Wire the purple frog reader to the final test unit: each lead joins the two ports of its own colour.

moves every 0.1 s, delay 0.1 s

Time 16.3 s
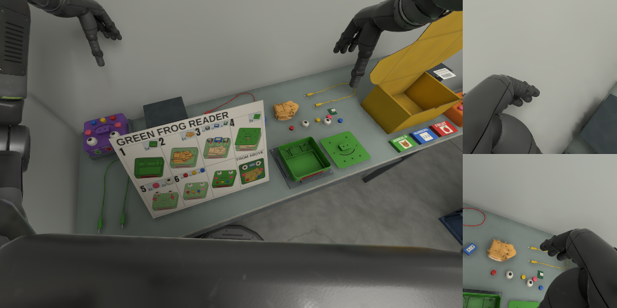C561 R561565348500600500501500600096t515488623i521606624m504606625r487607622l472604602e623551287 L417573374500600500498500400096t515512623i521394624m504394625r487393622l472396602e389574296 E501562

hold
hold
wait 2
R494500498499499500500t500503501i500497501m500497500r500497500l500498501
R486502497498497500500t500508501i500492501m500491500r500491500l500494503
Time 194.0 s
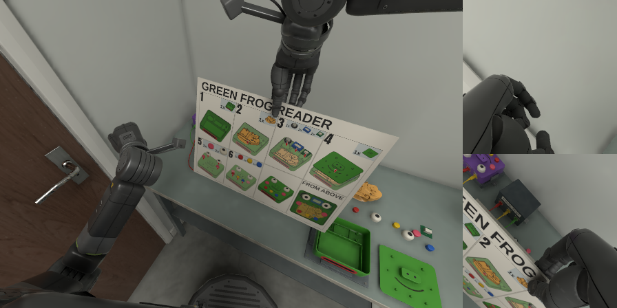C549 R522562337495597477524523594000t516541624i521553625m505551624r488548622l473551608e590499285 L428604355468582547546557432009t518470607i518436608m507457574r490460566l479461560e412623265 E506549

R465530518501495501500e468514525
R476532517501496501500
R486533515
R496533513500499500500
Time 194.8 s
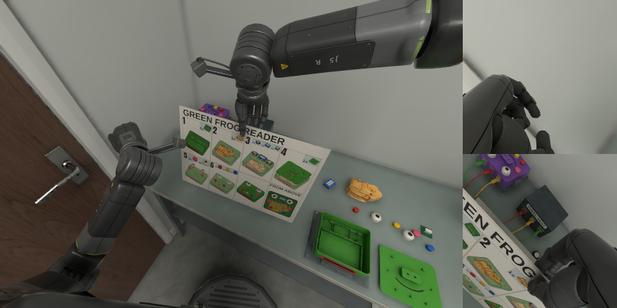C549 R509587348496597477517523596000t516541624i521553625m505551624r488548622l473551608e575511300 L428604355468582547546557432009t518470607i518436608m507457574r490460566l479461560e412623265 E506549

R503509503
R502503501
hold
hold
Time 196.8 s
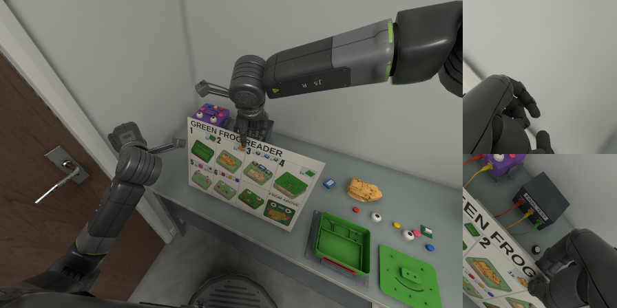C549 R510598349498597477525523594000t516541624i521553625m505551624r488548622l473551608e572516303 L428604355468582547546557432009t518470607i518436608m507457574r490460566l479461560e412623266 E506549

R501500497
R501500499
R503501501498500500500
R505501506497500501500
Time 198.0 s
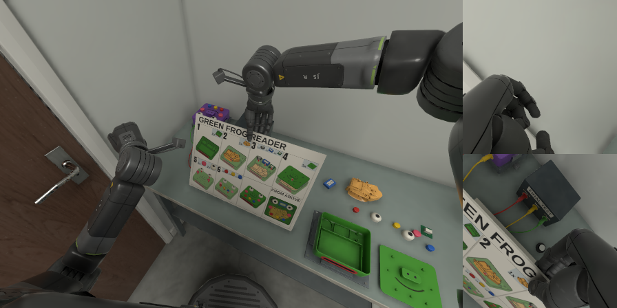C549 R515601359491591461522540589000t515541624i521554625m503551624r488549622l473551608e574526307 L428604355468582547546557432009t518470607i518436608m507457574r490460566l479461560e412623265 E506549

R508507512494500503500
R506505509496500503500
R503502504
R501500500
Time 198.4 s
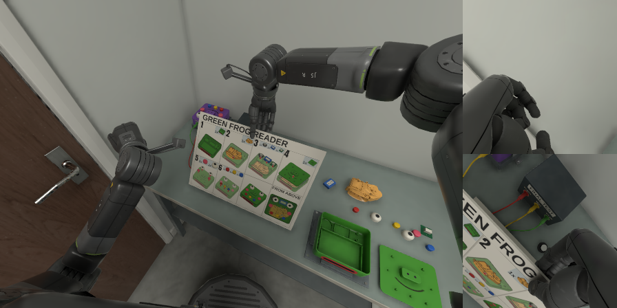C549 R517603364487588455521547586000t515541624i521553625m503551624r488549622l473551608e573531309 L428604355468582547546557432009t518470607i518436608m507457574r490460566l479461560e412623265 E506549

R500499498500500500500
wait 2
R500500498t500525488i499482491
R499500496t500509497i500494498m500498499r500499500
R499500495t500499500i501501500m500501500r500501500
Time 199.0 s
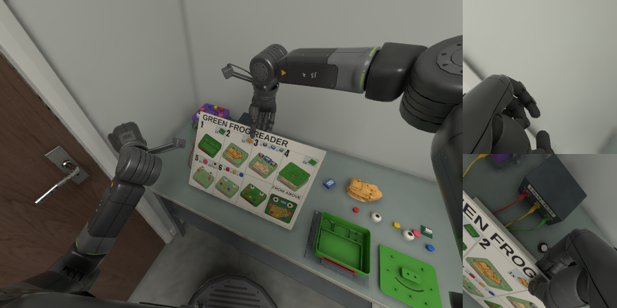C549 R517603364487588454521547586000t515540624i520553625m503551624r488549622l473551608e573532309 L428604355468582547546557432009t518470607i518436608m507457574r490460566l479461560e412623265 E506549

R499500495t500499500i501502500m500502500r500502500l500502500
Rt500499500i500502500m500502500r500503500l500503500
Rt500499500i500502500m500503500r500503500l500503500
Rt500495500i500505500m500506501r500507500l499507500
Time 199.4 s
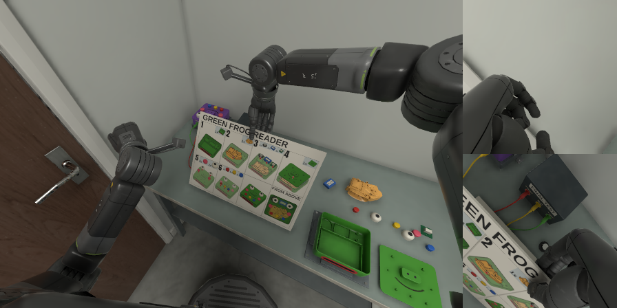C549 R517604363487588454521547586002t515538624i521556626m503554624r488551622l473553608e574531309 L428604355468582547546557432009t518470607i518436608m507457574r490460566l479461560e412623265 E506549

Rt500490500i500511500m500511501r500515500l499510501
Ri500508500r500512500l500512501
Rm501506500r500508500l500509500
hold
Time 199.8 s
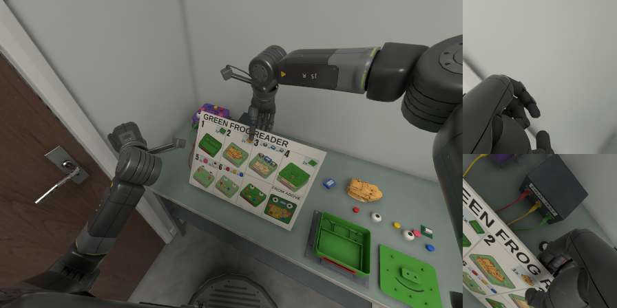C549 R517604363487588454521547586020t515530624i521565626m503563625r488564622l472563609e574531309 L428604355468582547546557432009t518470607i518436608m507457574r490460566l479461560e412623265 E506549

R502499499l500502500
R503499499
hold
hold
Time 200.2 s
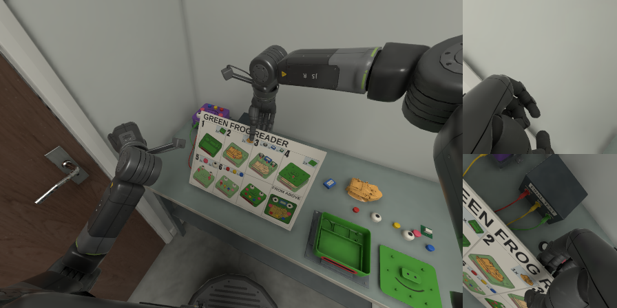C549 R517604363487588454521547586023t515528624i521566626m504566625r488567622l472569609e574531309 L428604355468582547546557432009t518470607i518436608m507457574r490460566l479461560e412623265 E506549

hold
R500497499t500498500i500502500m500502500r500502500l500502500
R500495500t500497500m500503500l500503500
R501492501t500496500i500503500m500504500r500503500l500504500
R502490503
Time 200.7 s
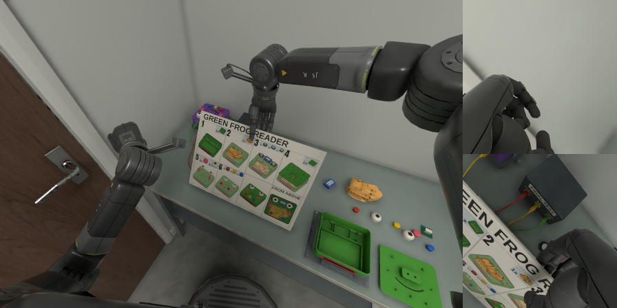C549 R517603363487588454521547586027t515526624i521568626m504568625r488568622l472571609e574531309 L428604355468582547546557432009t518470607i518436608m507457574r490460566l479461560e412623265 E506549

R502485505i500502500
R502480506
R501474505
R500470503
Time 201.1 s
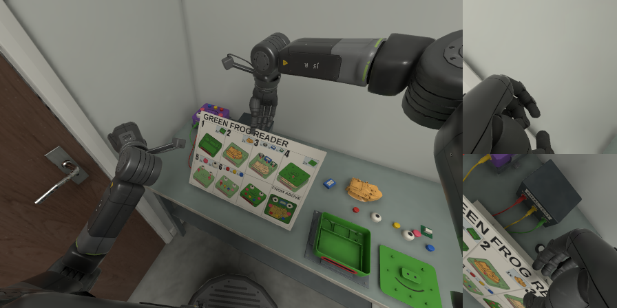C549 R518597365487588454521547586031t515524624i521570626m504570625r487570622l472573609e573530308 L428604355468582547546557432009t518470607i518436608m507457574r490460566l479461560e412623265 E506549

R497465499
R496463495
R494464491
R495469489
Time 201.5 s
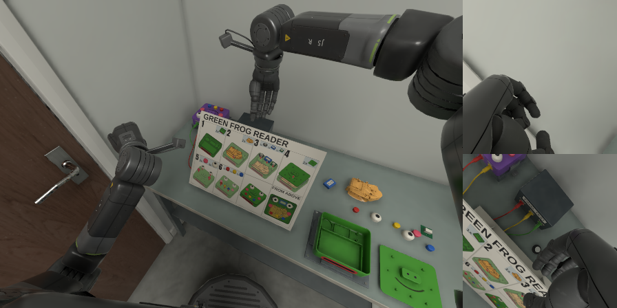C549 R516584365487588454521547586031t515524624i521570626m504570625r487570622l472573609e572525307 L428604355468582547546557432009t518470607i518436608m507457574r490460566l479461560e412623265 E506549

R495476489
R497484492
R499492495
hold
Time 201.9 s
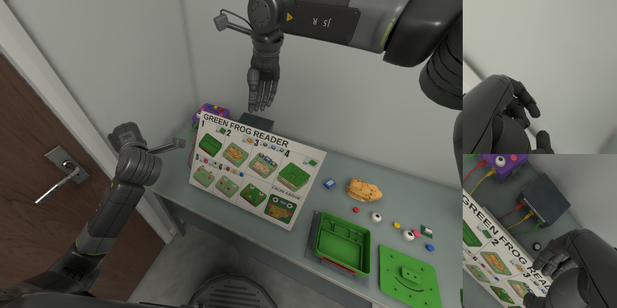C549 R514576362487588455521547586031t515524624i521570626m504570625r487570622l472573609e571520305 L428604355468582547546557432009t518470607i518436608m507457574r490460566l479461560e412623265 E506549

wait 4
R501498499
hold
hold
hold
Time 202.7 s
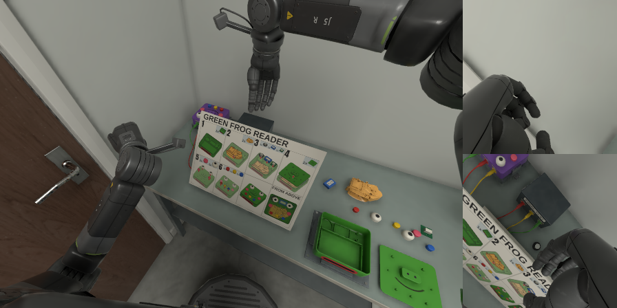C549 R514575362487588454521547586031t515524624i521570626m504570625r487570622l472573609e571520305 L428604355468582547546557432009t518470607i518436608m507457574r490460566l479461560e412623265 E506549

hold
hold
hold
hold
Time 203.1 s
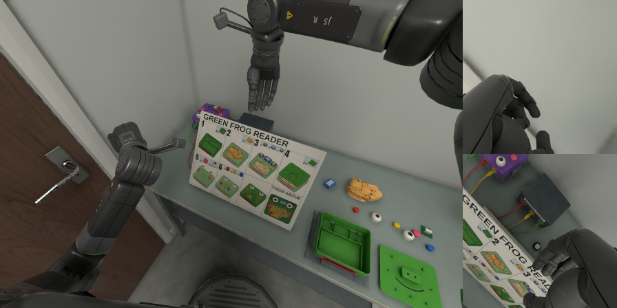C549 R514575362487588454521547586031t515524624i521570626m504570625r487570622l472573609e571520305 L428604355468582547546557432009t518470607i518436608m507457574r490460566l479461560e412623265 E506549

hold
hold
hold
hold
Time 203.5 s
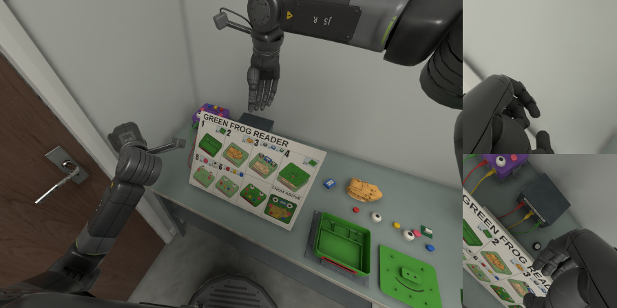C549 R514575362487588454521547586031t515524624i521570626m504570625r487570622l472573609e571520305 L428604355468582547546557432009t518470607i518436608m507457574r490460566l479461560e412623265 E506549

done
